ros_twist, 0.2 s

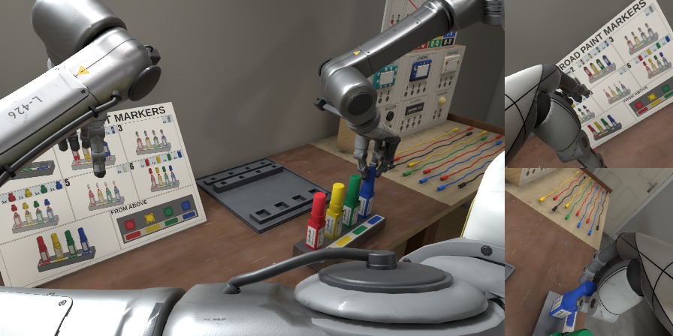R 480 -324 149, -1 -4 -100, -8 -100 4, 15, tips 16 35 134, 26 66 135, 6 67 134, -11 47 60. L 634 229 274, 0 0 -100, -100 0 0, 104, tips 9 10 133, 25 -112 135, 7 -113 135, -11 -113 131. Base. Camera 41 371 530, 70 -56 -44, -61 -79 3

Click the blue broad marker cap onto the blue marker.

right_twist: {linear: {x: -0.001, y: 0.000, z: 0.038}, angular: {x: 0.00, y: 0.00, z: 0.00}}
right_gripper: {position: 0.000}
right_thumb: {thumb_x: 0.000, thumb_y: 0.000, thumb_z: 0.000}
right_index: {index_x: 0.000, index_y: 0.000, index_z: 0.000}
right_middle: {middle_x: 0.000, middle_y: 0.000, middle_z: 0.000}
right_ring: {ring_x: 0.000, ring_y: 0.000, ring_z: 0.000}
left_twist: {linear: {x: 0.003, y: -0.003, z: -0.001}, angular: {x: 0.00, y: 0.00, z: 0.00}}
left_gripper: {position: 0.104}
left_thumb: {thumb_x: 0.000, thumb_y: 0.000, thumb_z: 0.000}
left_index: {index_x: 0.000, index_y: 0.000, index_z: 0.000}
left_middle: {middle_x: 0.000, middle_y: 0.000, middle_z: 0.000}
left_ring: {ring_x: 0.000, ring_y: 0.000, ring_z: 0.000}
cmd_vel: {linear: {x: 0.000, y: 0.000}, angular: {z: 0.00}}
